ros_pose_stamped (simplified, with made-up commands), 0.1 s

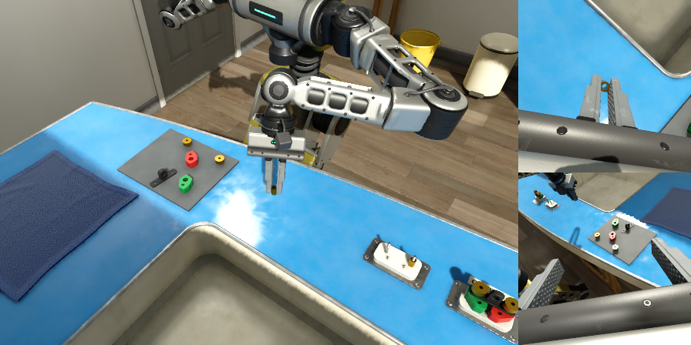R 250 -246 323, 46 77 -44, 87 -50 2, 110. L 406 313 109, 29 21 -93, 59 -81 0, 10. Base. Camera 784 671 688, -48 -51 -72, -71 70 -3
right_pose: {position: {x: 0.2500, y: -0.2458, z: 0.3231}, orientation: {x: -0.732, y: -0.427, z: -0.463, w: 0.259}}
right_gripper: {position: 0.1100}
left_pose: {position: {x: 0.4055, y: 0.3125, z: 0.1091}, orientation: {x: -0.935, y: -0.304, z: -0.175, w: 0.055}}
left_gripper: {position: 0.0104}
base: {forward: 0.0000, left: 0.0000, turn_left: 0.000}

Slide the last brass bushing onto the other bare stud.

left_pose: {position: {x: 0.3854, y: 0.3631, z: 0.1093}, orientation: {x: -0.925, y: -0.332, z: -0.175, w: 0.065}}
left_gripper: {position: 0.0000}
